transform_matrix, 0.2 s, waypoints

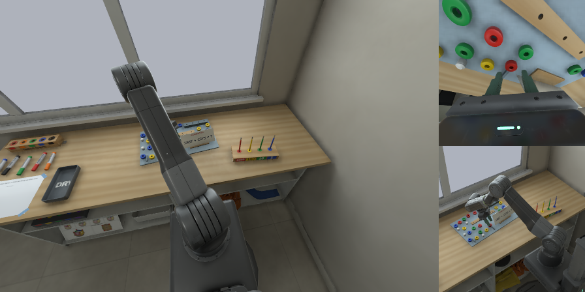R 591 105 50, -32 -28 -91, 66 -75 0, 42. Base. Head -11 49. Camera -91 -14 764, 64 -13 -75, -20 -98 0
matrix: 0.680 0.661 -0.317 0.591 0.598 -0.750 -0.282 0.105 -0.424 0.002 -0.906 0.050; gripper: 0.042
base: 0.000 0.000 0.000
head: -0.200 0.854

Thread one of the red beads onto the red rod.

matrix: 0.680 0.661 -0.317 0.591 0.598 -0.750 -0.282 0.105 -0.424 0.002 -0.906 0.039
